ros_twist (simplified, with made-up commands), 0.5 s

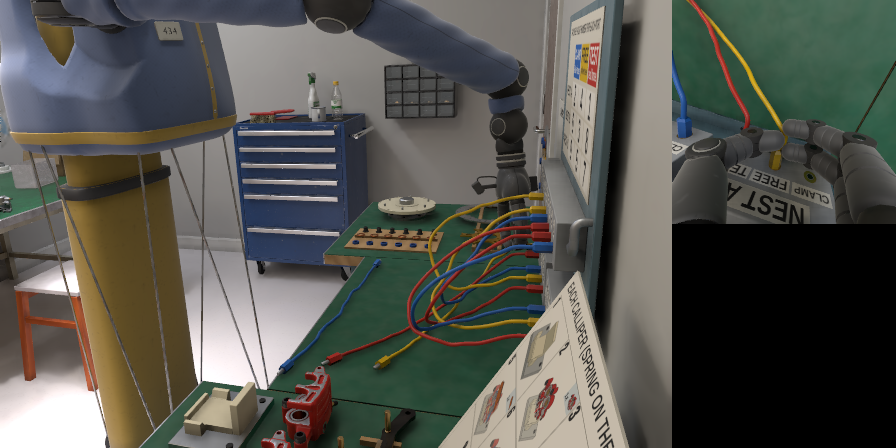R 903 104 88, 13 -11 -99, -32 93 -15, 0, tips 0 -11 158, 15 8 161, -15 8 160. Base. Camera 1048 -1067 499, -42 86 -29, 90 43 -5

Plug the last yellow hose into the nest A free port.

twist: {linear: {x: 0.005, y: 0.002, z: -0.001}, angular: {x: 0.00, y: 0.00, z: 0.00}}
gripper: {position: 0.000}
thumb: {thumb_x: 0.000, thumb_y: 0.000, thumb_z: 0.002}
index: {index_x: 0.000, index_y: 0.000, index_z: 0.000}
middle: {middle_x: 0.000, middle_y: 0.003, middle_z: 0.001}
cmd_vel: {linear: {x: 0.000, y: 0.000}, angular: {z: 0.000}}
